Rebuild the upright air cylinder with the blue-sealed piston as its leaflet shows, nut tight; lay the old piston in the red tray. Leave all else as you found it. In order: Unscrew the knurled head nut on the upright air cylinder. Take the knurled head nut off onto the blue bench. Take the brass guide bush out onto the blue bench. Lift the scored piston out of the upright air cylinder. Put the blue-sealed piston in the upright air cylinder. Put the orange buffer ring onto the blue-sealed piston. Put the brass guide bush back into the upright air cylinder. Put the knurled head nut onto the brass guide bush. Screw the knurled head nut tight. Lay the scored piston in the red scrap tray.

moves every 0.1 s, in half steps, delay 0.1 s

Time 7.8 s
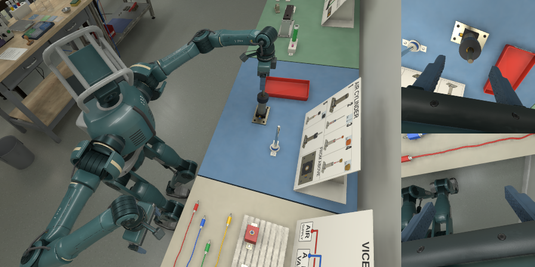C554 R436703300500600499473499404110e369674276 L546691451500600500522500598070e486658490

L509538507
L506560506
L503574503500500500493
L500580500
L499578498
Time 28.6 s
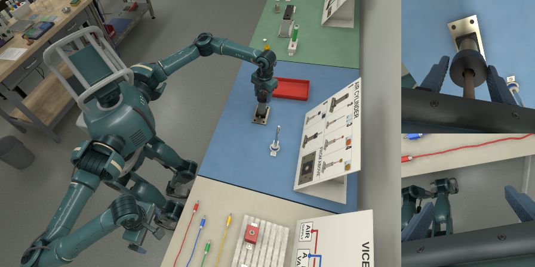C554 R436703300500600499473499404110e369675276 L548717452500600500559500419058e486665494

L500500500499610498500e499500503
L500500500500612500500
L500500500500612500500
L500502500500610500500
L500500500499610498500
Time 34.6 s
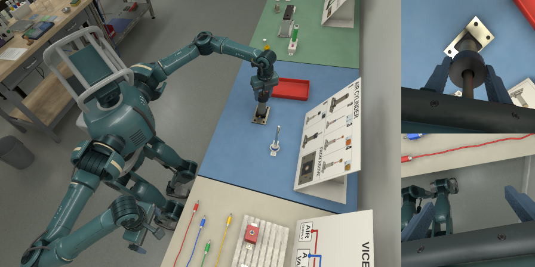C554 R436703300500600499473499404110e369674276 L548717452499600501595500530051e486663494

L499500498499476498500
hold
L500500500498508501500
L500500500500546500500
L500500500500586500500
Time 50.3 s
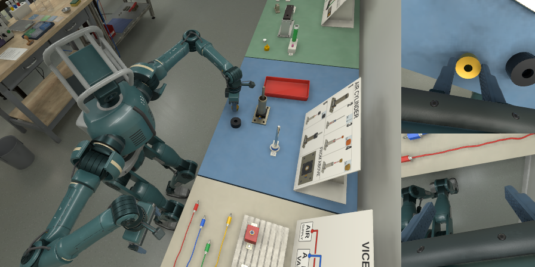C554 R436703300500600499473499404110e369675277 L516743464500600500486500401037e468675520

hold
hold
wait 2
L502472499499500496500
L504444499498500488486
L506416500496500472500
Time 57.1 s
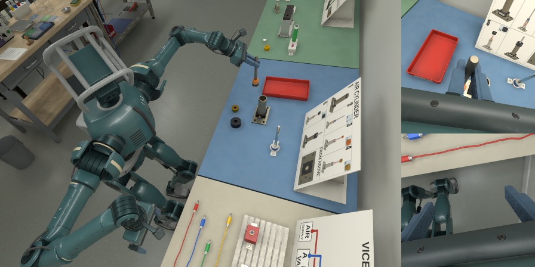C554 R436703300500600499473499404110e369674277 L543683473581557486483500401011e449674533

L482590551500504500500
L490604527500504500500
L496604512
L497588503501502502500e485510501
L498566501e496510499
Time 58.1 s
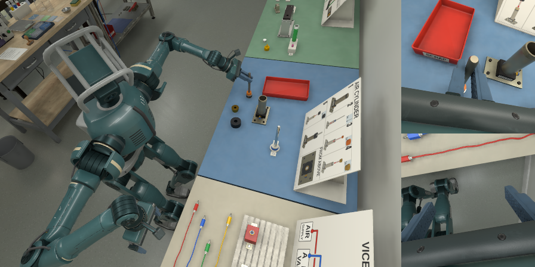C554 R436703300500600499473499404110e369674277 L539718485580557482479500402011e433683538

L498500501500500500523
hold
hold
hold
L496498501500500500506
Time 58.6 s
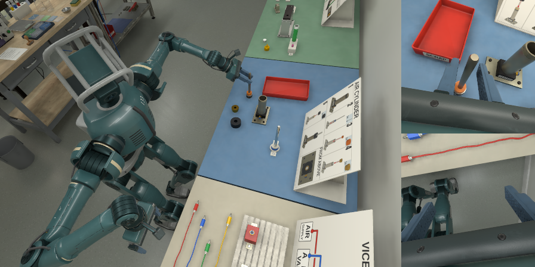C554 R436703300500600499473499404110e369674277 L539718485580557482478500402034e433683538

L477484506
L456468507
L448460503
L456464490
L480476456500498500500
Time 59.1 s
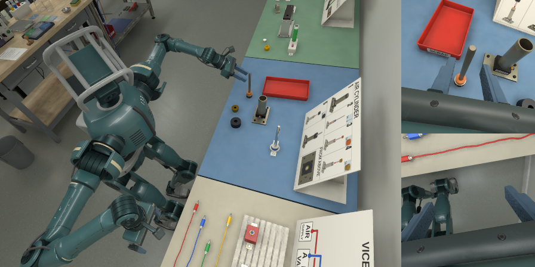C554 R436703300500600499473499404110e369674276 L531712487580557483479500402040e426686539

L504486420500496500500
L519494398501496502500
L526498393501496502500
L527500391
L525500391500496500500e616456444
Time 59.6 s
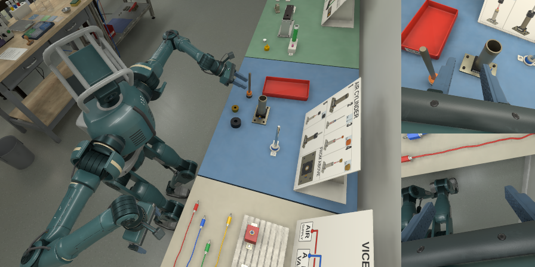C554 R436703300500600499472499404110e369674276 L532708466580558485481500402040e443680535

L525500391e611456431
L526500393499496498496e604462421
L526504393498496501500e596470411
L525506391e587476404
L525506391500498500500e578482396
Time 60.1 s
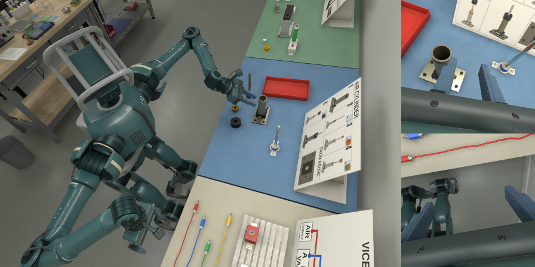C554 R436703300500600499473499404110e369674276 L539709438581557488485500401036e472669516

L525506391500496500500e568488393
L524508394500496500500e558494393
L524508398e545500399
L519506421500498500500e529498420
L512504445
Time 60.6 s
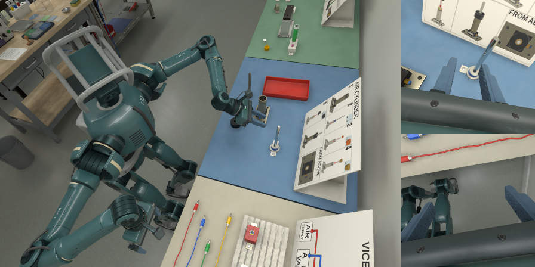C554 R436703300500600499473499404110e369674276 L545711409581558490488500401036e489666488

L506502475
L502500493
hold
L500500500
L502502499
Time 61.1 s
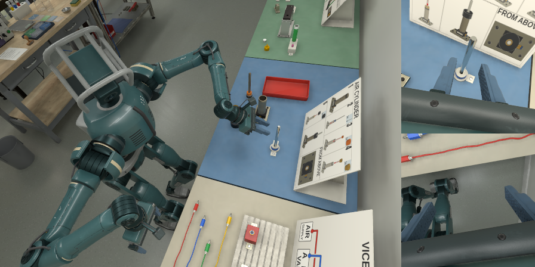C554 R436703300500600499473499404110e369674276 L547711402581558491489500401036e491666480

L516510498
L533520497500500500487
L543528495
L545530495
L541526496
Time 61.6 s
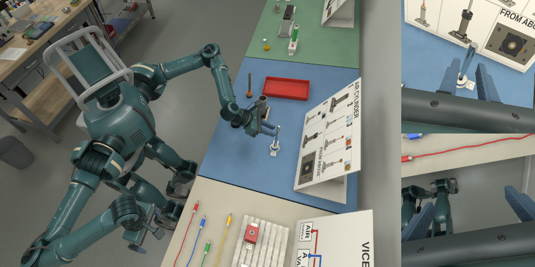C554 R436703300500600499473499404110e369675276 L554716401581558491489500401023e492669478

L531520498
L516510498
L506504500
hold
L500500500500500500477
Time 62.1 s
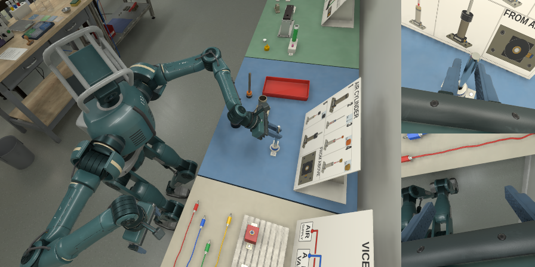C554 R436703300500600499473499404110e369675276 L560719401581558491489500401023e493672476

hold
hold
hold
hold
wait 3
L500478500
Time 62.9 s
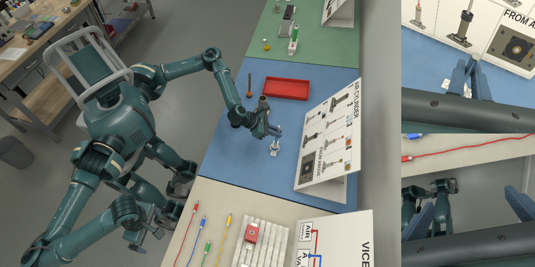C554 R436703300500600499473499404110e369675276 L560719401581558491489500401011e493672476

L500456500
L498430501e494462506
L497418503e491456510
L493408517499502498500e486454522
L487410534
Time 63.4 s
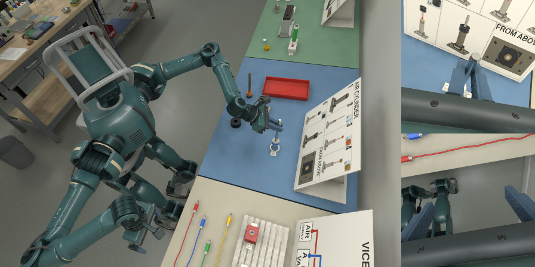C554 R436703300500600499473499404110e369674277 L559707401581558491488500401011e492665477

L477422555
L469442575500502500500
L467460586
L464474591
L464480591
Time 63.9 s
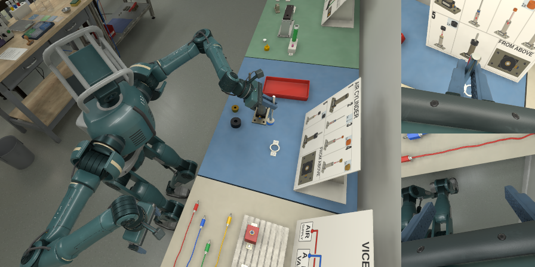C554 R436703300500600499473499404110e369674277 L553689417581557489487500401011e485659494

L467482588500502500500e448506580
L473486569
L482492546
L491496522
hold
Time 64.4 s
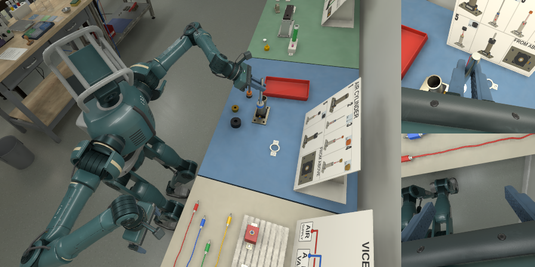C554 R436703300500600499473499404110e369675277 L545684436581557488485500401011e473661512

hold
hold
L510500522
L519500546
L525502563
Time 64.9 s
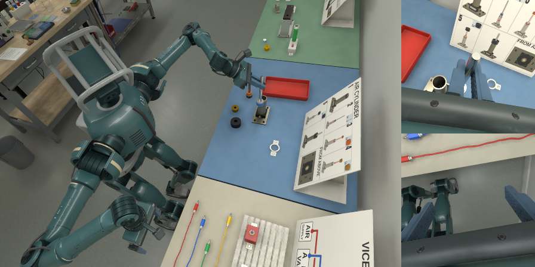C554 R436703300500600499473499404110e369674277 L546684440581558488486500401011e472662514

L525504565
L518510545
L507514521
L502514506
L500512500
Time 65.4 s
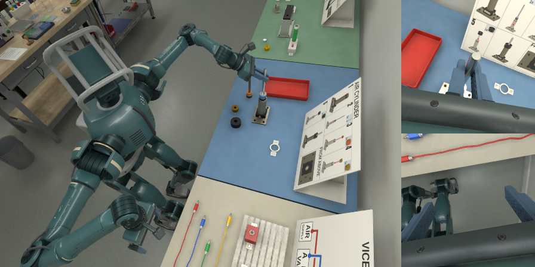C554 R436703300500600499473499404110e369674277 L551687451581558488486500401011e467666520

L500510500
L500508500
L500508500
L500506500
L498504501
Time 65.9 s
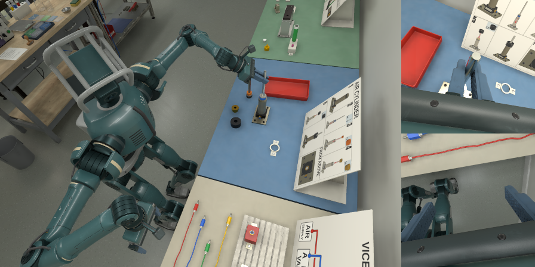C554 R436703300500600499473499404110e369674277 L551690451581558488486500401011e467667521

hold
hold
hold
L500522500
L500546500e499508503
L500568500e499510503
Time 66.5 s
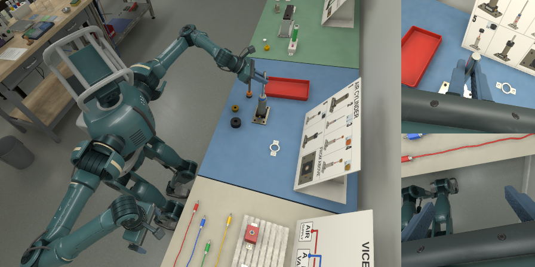C554 R436703300500600499473499404110e369674277 L551691451581558488486500401011e466668521

L500572500
L500568500
L499556498
L498538501
L498526501500500500529
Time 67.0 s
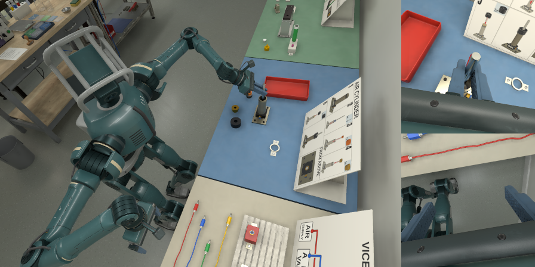C554 R436703300500600499473499404110e369674277 L551709451581557488486500401011e467672521

L500512500
hold
hold
hold
hold
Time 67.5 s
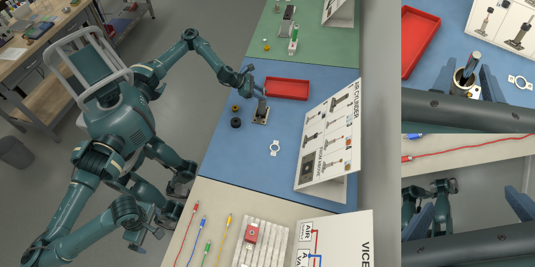C554 R436703300500600499473499404110e369674277 L551712451581557488486500401040e467673521

hold
hold
L472498504500500500504
L441496508
L416492515
L408492516
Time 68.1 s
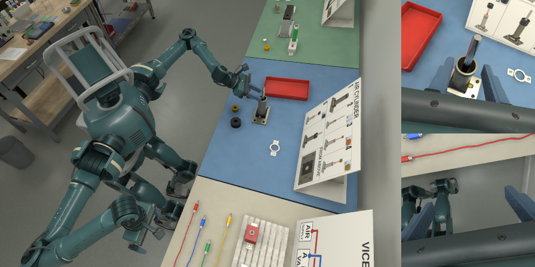C554 R436703300500600499473499404110e369674276 L543712453581557488486500401044e464674524

L419494516
L440496523
L468496554500504500500
L489496582500506500500
L500498602500506500500
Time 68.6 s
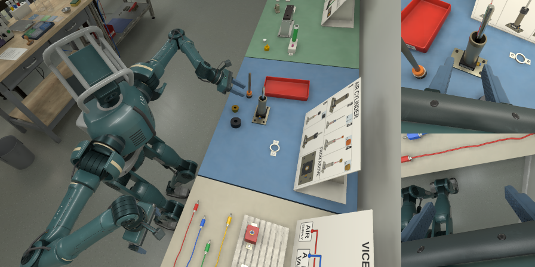C554 R436703300500600499473499404110e369674277 L527710462581557487484500401044e448678533

L505506604500506500500e400532523
L507526593500506500500e416530515
L506552576500504500500
L505580551
L503592527502502499500
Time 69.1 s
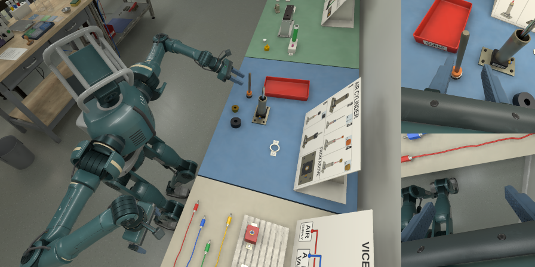C554 R436703300500600499473499404110e369675277 L528718486580557483480499402044e425685539

L500578511
L499554503
L500526500
L500508500
hold
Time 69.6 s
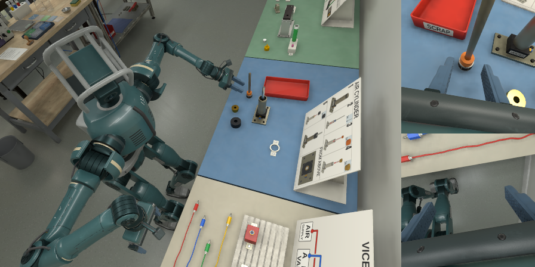C554 R436703300500600499473499404110e369675277 L528732488580557483479500402044e424685539

hold
L512508498
L525518493500500500494
L535524492
L535526492
L532522493
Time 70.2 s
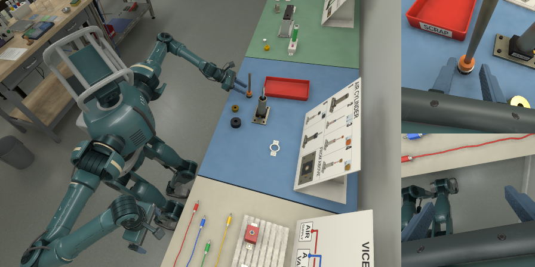C554 R436703300500600499473499404110e369674276 L533736487580557483478500402038e430684539

L523518494
hold
L504502499
hold
L500500500498500501462
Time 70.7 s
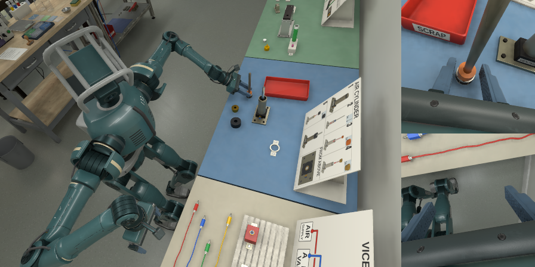C554 R436703300500600499473499404110e369674276 L538740485580557483478501402038e437683537

hold
hold
hold
hold
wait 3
L500476500
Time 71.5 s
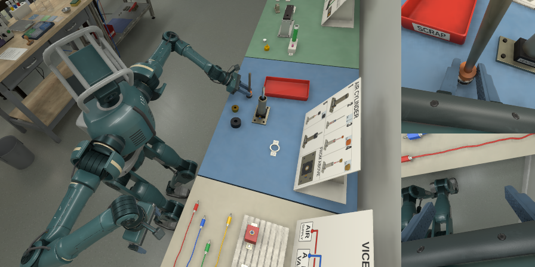C554 R436703300500600499473499404110e369674276 L538740485580557482478500402025e437683537

L500452500
L500430500
L500416500
L500408500
L500408500e494504500
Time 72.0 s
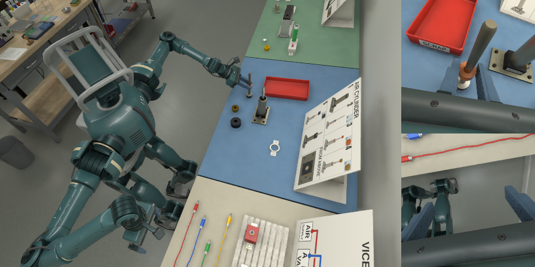C554 R436703300500600499473499404110e369674276 L538726486580557482479500402025e433683538

L500410500e498504501
L499416498502500499500e508504497
L500436500e510498499
L500456500
L500480500
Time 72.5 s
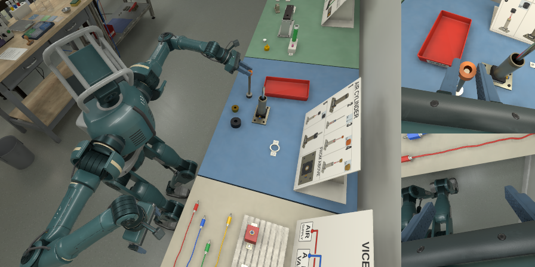C554 R436703300500600499473499404110e369675277 L538704485580557483478500402025e433684538

hold
hold
hold
L502476495
L507454483500498500500
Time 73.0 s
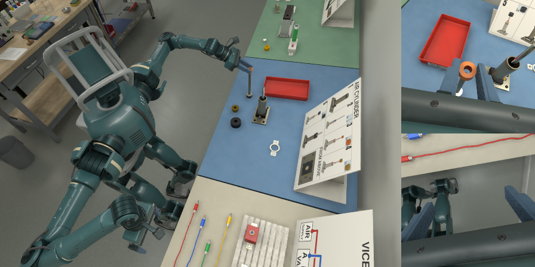C554 R436703300500600499473499404110e369675276 L538701485580557483479500402025e434683538

L516450454
L525462427500496500500
L532480410500494500500
L534494403500494500500
L534502403500494500500e585454451
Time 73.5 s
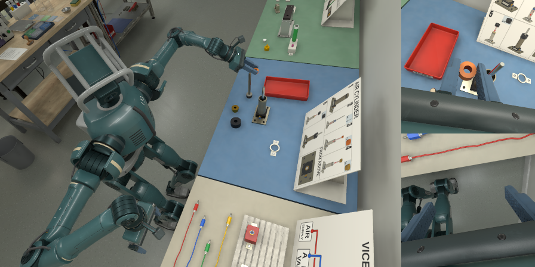C554 R436703300500600499473499404110e369674276 L544691469581557486482500402025e448676533

L529508409500494500500
L522514435
L512522462
L505514485
hold
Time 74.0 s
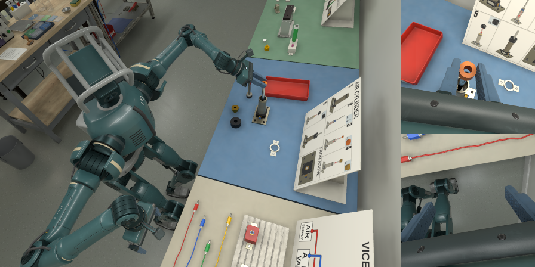C554 R436703300500600499473499404110e369674276 L549695451581558488485501401025e465668522

hold
L499504503
L499506503
L501508502
L500510500
L500510500
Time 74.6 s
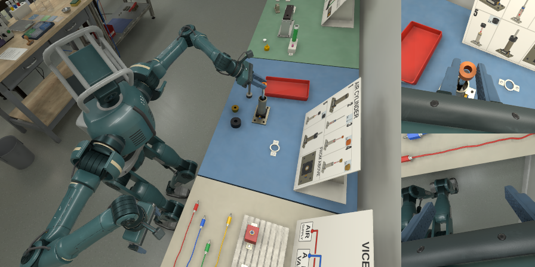C554 R436703300500600499473499404110e369674277 L549696452581557488485500401025e465669522

L500508500
hold
L500502500
hold
hold
L500520500
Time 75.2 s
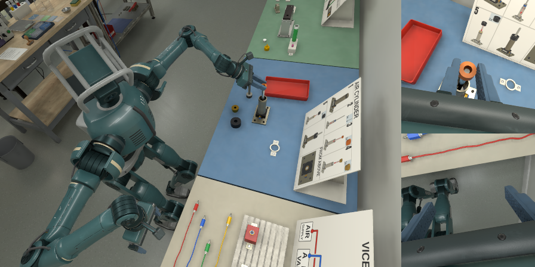C554 R436703300500600499473499404110e369674277 L549697452581557488485500401025e465669522

L500542500
L501560502
L501564502498498501500
L500556500
L499540498500500500518
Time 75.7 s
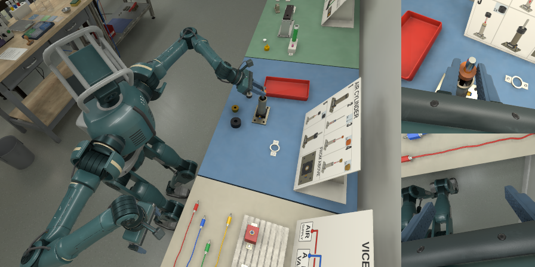C554 R436703300500600499473499404110e369674277 L550709452581557488486500401025e466673522

L499522498
hold
hold
hold
hold
L476492504500500500512e485490512
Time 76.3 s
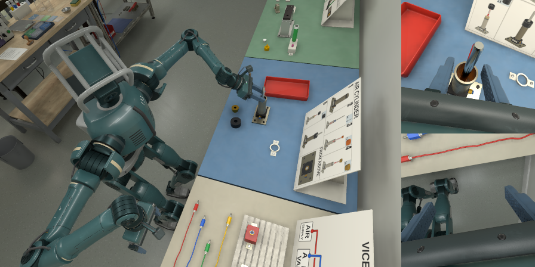C554 R436703300500600499473499404110e369674277 L549714452581557488486500401043e466675522

L451486511499498504500e473494520
L431490520495492521500e465500527
L421502530490488537500e464496523
L422512532489484548500e471492519
L428520530491480552500e484496510
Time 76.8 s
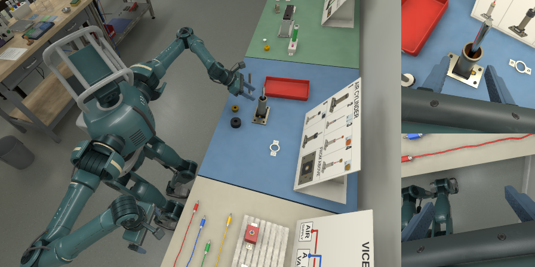C554 R436703300500600499473499404110e369674277 L536712456573568490491495401055e460673527

L437528525491478552500
L446536521493476551500
L455546518495476553500
L464556513497476552500
L474564509501474551500
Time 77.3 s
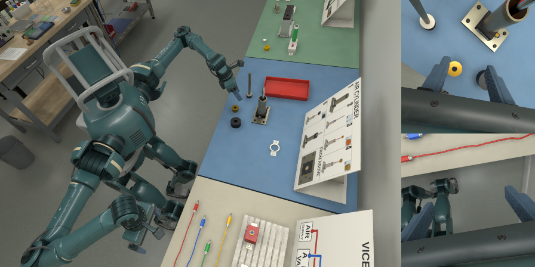C554 R436703300500600499473499404110e369675277 L520721462537593495515489402055e459673527

L482566504501476546500
L490554501502482535500
L494538502502488525500
L496518501502494512500
hold
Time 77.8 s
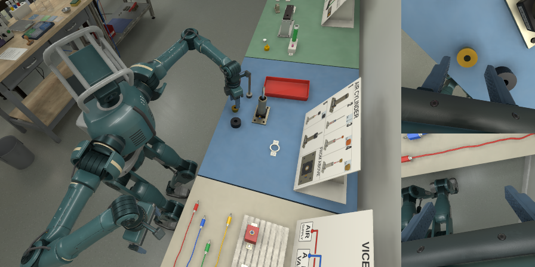C554 R436703300500600499473499404110e369674276 L516735464501600500536499407055e467673521

hold
hold
L500518500500500500493
L500536500
L500540500
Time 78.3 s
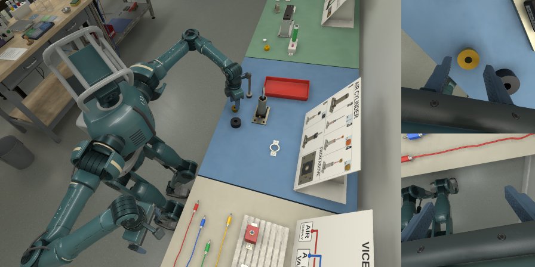C554 R436703300500600499473499404110e369674276 L515738464499600500537500407048e468674521

L502532499
L500520500e503498497
hold
hold
L500500500500500500460
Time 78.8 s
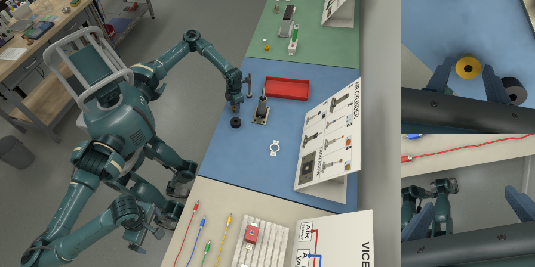C554 R436703300500600499473499404110e369674276 L516744464500600500537500407048e469675520

L500500500500500500460
L500500500500500500460
L500500500500500500462
hold
hold
L500468500500494500500
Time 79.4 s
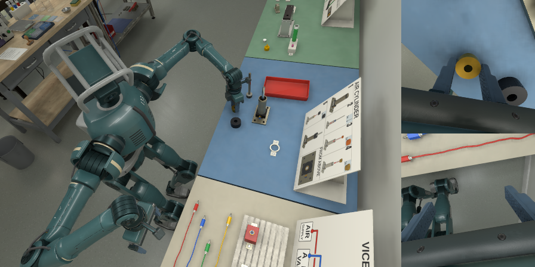C554 R436703300500600499473499404110e369675276 L516744464500600500537500407037e469675520

L500436500500486500500
L500406500499476498500
L500394500500466500500
L500386500500462500500
L501386497500460500500e503462490
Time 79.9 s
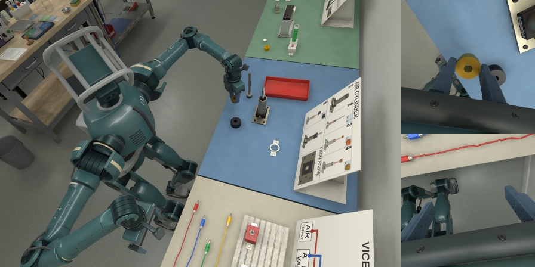C554 R436703300500600499473499404110e369674276 L516724464500600500555500417037e467671521

L509386495500458500500e510458481
L521390493501454502500e518456472
L540400486501450502500e528454458
L558412477500448500500
L579440470500450500500
